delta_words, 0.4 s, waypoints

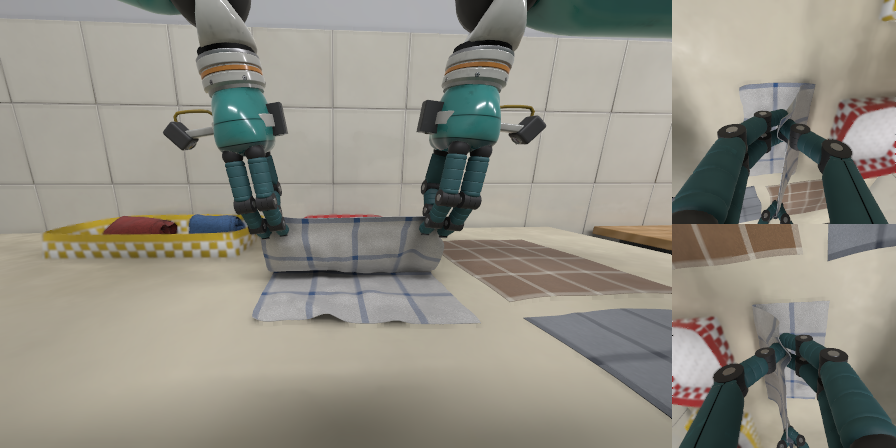R 125 58 277, -11 99 11, 0 11 -99, 0, tips 0 -7 146, 12 3 147, -12 2 147. L -79 60 277, 15 98 15, -2 -15 99, 0, tips 0 3 145, 12 -3 147, -12 -3 147. Base. Head -3 12. Camera 935, 0 21 98, 100 0 0

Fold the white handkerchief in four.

R right 1 down 25 near 16 tipaway 3 ccw 1 tipright 1t500516493i500487494m500488494 L right 1 down 25 near 17 tipaway 4 ccw 1 tipleft 1t500487493i500511495m500511495 B500500500
